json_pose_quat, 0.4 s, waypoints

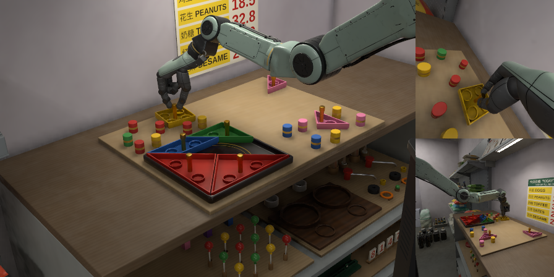R 600 577 66, 1 5 -100, 32 95 5, 3, tips 20 39 149, 21 70 151, 8 52 89, -13 49 80. Base. Camera -898 451 726, 89 2 -46, 0 -100 -4
{"arm": {"position": [0.600, 0.577, 0.066], "rotation": [0.001, 0.161, 0.987, 0.023], "gripper": 0.003, "thumb": [0.020, 0.039, 0.149], "index": [0.021, 0.070, 0.151], "middle": [0.008, 0.052, 0.089], "ring": [-0.013, 0.049, 0.080]}, "base": [0.000, 0.000, 0.000]}

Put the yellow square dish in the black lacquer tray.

{"arm": {"position": [0.599, 0.577, 0.069], "gripper": 0.000, "thumb": [0.020, 0.047, 0.147], "index": [0.022, 0.064, 0.148], "middle": [0.008, 0.052, 0.082], "ring": [-0.013, 0.049, 0.073]}}
